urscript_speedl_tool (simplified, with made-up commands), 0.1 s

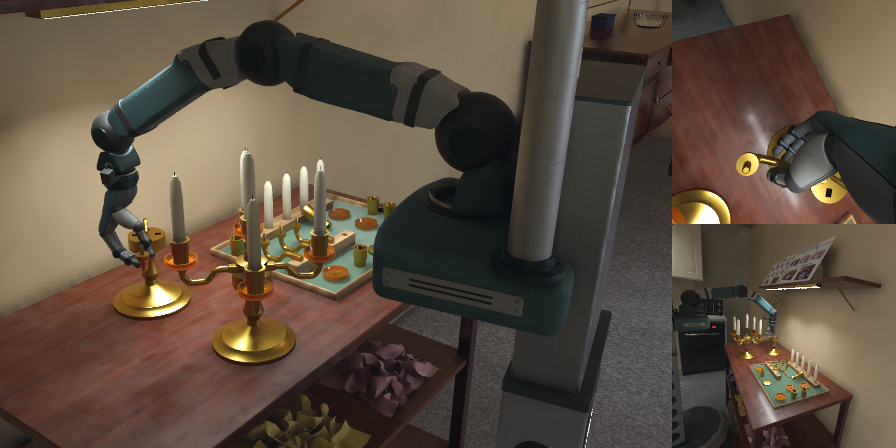R -353 600 1221, 61 77 -18, -74 64 20, 16, tips 15 31 124, 25 61 125, 6 62 125. Base. Camera 1503, 1 40 92, 100 -2 0

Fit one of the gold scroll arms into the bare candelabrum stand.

speedl(in_tool([0.000, 0.000, 0.000, 0.00, 0.00, 0.00]), a=5)
rq_move(204)
set_thumb([0.000, 0.014, 0.003])
set_index([0.000, 0.000, 0.000])
set_middle([0.000, -0.017, -0.005])
set_base([0.000, 0.000, 0.00])
